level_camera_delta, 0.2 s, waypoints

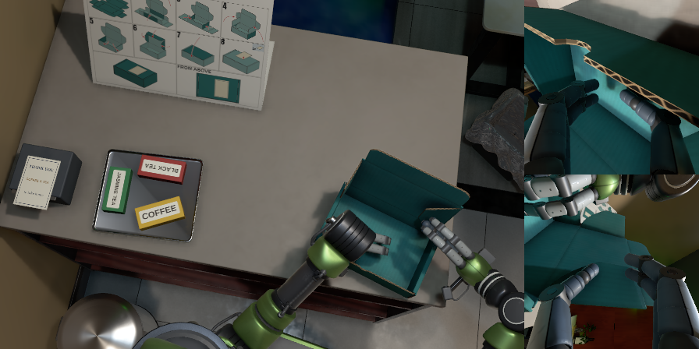R 347 1205 259, -71 -9 70, -14 -96 -26, 36, tips 0 -27 146, 12 26 146, -12 26 147. L 250 1336 253, 60 80 3, -76 56 32, 29, tips 0 20 144, 12 -26 147, -12 -26 147. Base. Camera 1365, 0 96 29, 100 0 0

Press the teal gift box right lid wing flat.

R498501515505501495501t500499500i500501500m500500500 L499510500499500501535t500536503i500500500m500500500 B500500500
